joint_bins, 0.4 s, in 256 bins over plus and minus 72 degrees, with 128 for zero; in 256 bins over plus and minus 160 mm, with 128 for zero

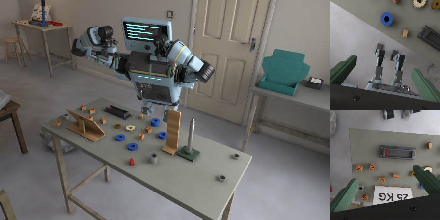R joints 163 46 -79 108 -49 115 -105, 373 -216 320, 0 0 -100, 0 100 0, 110. L joints 149 29 -62 111 128 -115 97, 345 117 300, 0 0 -100, 0 -100 0, 110. Torso joints 285. Base. Camera 1733 520 858, -85 -22 -49, -27 96 5

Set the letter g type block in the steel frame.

128 128 128 128 128 128 128 255 128 128 128 128 128 128 128 255 128 122 117 132
